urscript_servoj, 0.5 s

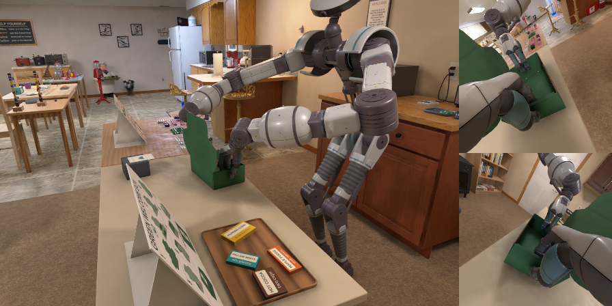R joints 89 42 -83 81 118 -58 -76, 721 -119 54, -1 14 -99, -12 98 14, 17, tips 22 44 151, 29 80 154, 6 82 154. L joints 89 48 -86 96 94 -46 -38, 689 117 53, 1 0 -100, -23 97 -1, 4, tips 21 -51 150, 29 -73 154, 6 -77 153. Torso joints 475. Base. Camera 1126 1207 586, -35 -87 -35, -93 38 -2
servoj([1.5487, 0.7356, -1.4545, 1.4069, 2.0628, -1.0145, -1.3208]) # right
rq_move(219) # right
set_thumb([0.022, 0.044, 0.151]) # right
set_index([0.029, 0.080, 0.154]) # right
set_middle([0.006, 0.082, 0.154]) # right
servoj([1.5511, 0.8344, -1.4977, 1.6821, 1.6336, -0.7956, -0.6585]) # left
rq_move(246) # left
set_thumb([0.021, -0.051, 0.150]) # left
set_index([0.029, -0.073, 0.154]) # left
set_middle([0.006, -0.077, 0.153]) # left
set_torso([0.475])
set_base([0.000, 0.000, 0.0000])

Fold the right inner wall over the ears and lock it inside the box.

servoj([1.5333, 0.7394, -1.4339, 1.3964, 2.0927, -1.0221, -1.3517]) # right
rq_move(254) # right
set_thumb([0.023, 0.056, 0.147]) # right
set_index([0.030, 0.068, 0.150]) # right
set_middle([0.006, 0.076, 0.153]) # right
servoj([1.5459, 0.8282, -1.5037, 1.6712, 1.6298, -0.7956, -0.6604]) # left
rq_move(255) # left
set_thumb([0.025, -0.073, 0.141]) # left
set_index([0.029, -0.055, 0.147]) # left
set_middle([0.006, -0.072, 0.151]) # left
set_base([0.000, 0.000, 0.0002])
